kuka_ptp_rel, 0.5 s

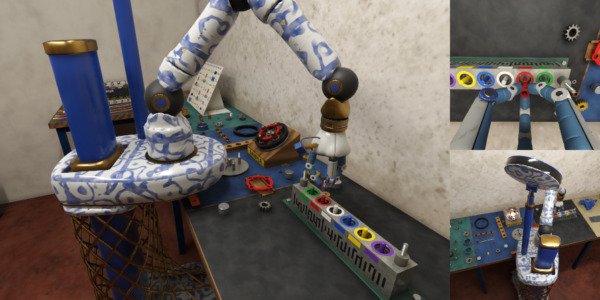R joints 1 35 -27 106 21 45 -118, 479 -166 138, -1 0 -100, 18 98 0, 11, tips 0 -14 146, 11 7 146, -12 6 146. Torso joints 578. Base. Camera 219 -753 509, 1 91 -41, 100 -2 -4

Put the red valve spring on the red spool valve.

PTP_REL {A1 0.53, A2 1.20, A3 0.66, A4 0.19, A5 0.70, A6 -1.33, A7 -0.53}
GRIP(0.0)
SET_index({index_x 0.9, index_y 0.1, index_z 0.9})
SET_middle({middle_x -0.2, middle_y 1.2, middle_z 0.5})
